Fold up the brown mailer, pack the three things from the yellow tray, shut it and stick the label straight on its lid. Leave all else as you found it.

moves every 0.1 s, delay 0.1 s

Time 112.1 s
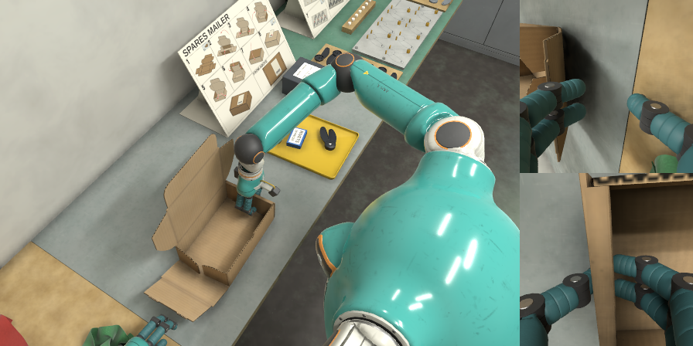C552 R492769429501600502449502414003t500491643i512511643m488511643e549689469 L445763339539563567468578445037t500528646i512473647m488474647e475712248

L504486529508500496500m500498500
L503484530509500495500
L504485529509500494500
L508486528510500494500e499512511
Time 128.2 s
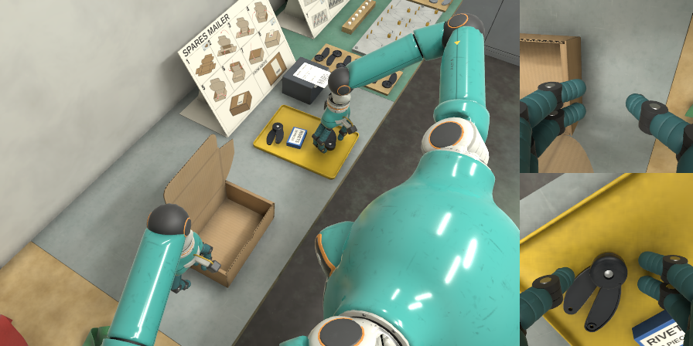C552 R550767484500600501417501445054t500464645i512535647m488535646e614669479 L461735361505600508450509414034t500526645i512475646m488475647e451687282

hold
hold
Rt500504500i500496500m500496500
Ri500495500
Rt500505500m500495500
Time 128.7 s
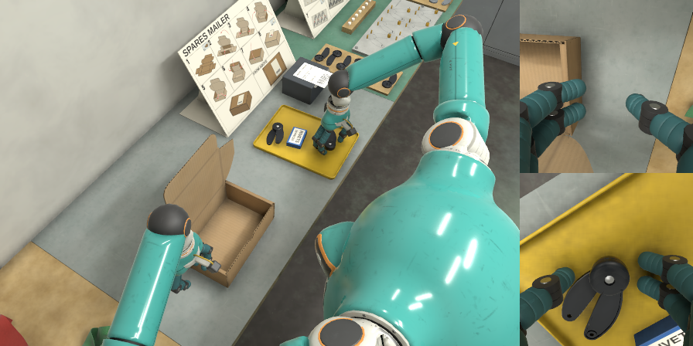C552 R550769484500600500417500445052t500465645i512534646m488534646e613670479 L461735361505600508450509414034t500526645i512475646m488475647e451687282

Rt500505500i500496500m500496500
Ri500496500m500496500
Rt500505500i500496500m500496500
Ri500496500m500496500
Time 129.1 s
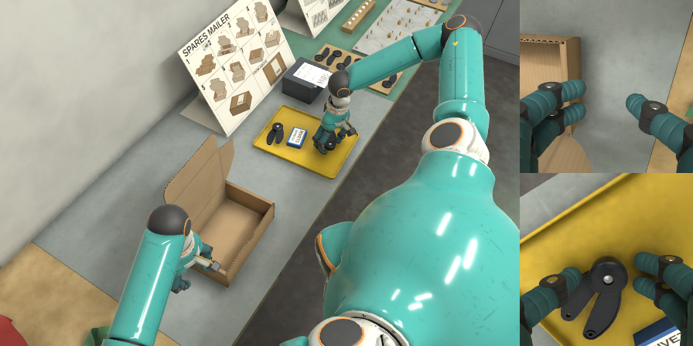C552 R550769484500600500417500445043t500470645i512531646m488530646e613671479 L461735361505600508450509414034t500526645i512475646m488475647e451687282

Rt500504500i500496500m500496500
Rt500504500i500496500m500496500
Rt500504500i500496500m500496500
Rt500504500i500496500m500496500
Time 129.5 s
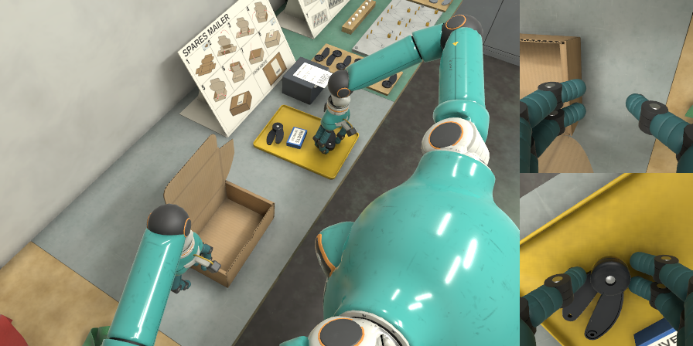C552 R550769484500600500417500445035t500475645i512527646m488526646e613671479 L461735361505600508450509414034t500526645i512475646m488475647e451687282

Rt500504500i500496500m500501500
Rt500505500i500496500
Rt500505500i500496500
Rt500505500i500501500
